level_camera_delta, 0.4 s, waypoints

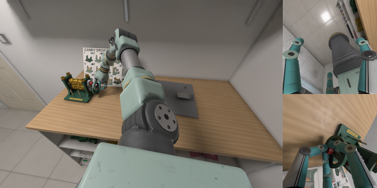R -322 511 625, -46 87 -17, -87 -41 27, 16, tips 0 -15 144, 16 -6 143, -15 -6 143. L -427 150 -22, 0 100 0, 18 0 98, 142, tips 0 82 147, 71 -41 147, -71 -41 147. Base. Head -80 42. Camera 583, 0 67 74, 100 0 0

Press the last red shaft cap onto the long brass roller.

R491496498500500501485t500514493i477502489m522502490 L497501500 E500500
